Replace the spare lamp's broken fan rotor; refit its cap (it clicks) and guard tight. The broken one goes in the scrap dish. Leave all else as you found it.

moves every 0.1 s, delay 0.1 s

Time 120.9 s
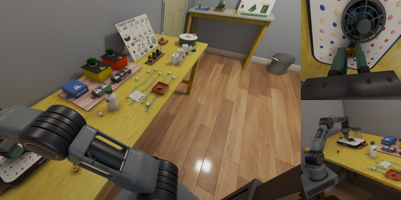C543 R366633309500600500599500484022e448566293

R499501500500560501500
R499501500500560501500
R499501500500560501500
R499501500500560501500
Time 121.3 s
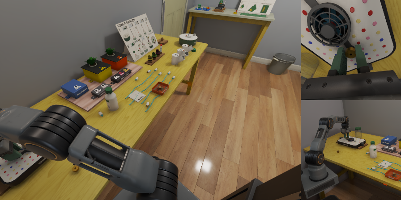C543 R366633309500600500549500413022e447566293

R499501500500560501500
R499501500500560501500
R499501500500560501500
R499501500499560501500
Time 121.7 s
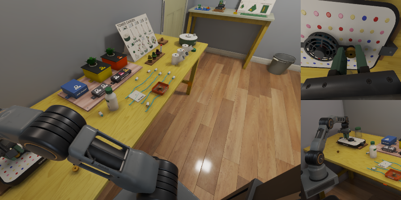C543 R366633309500600500462500407022e447566293

R499500500499560501500
R499500500500560501500
R499499500500560501500
R499499500500560501500
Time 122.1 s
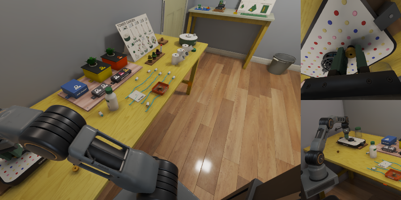C543 R366633309501600500404501472022e447566293

R499499500500560501500
R499498500500559501500
R500498500500559501500
R500497500500560502500
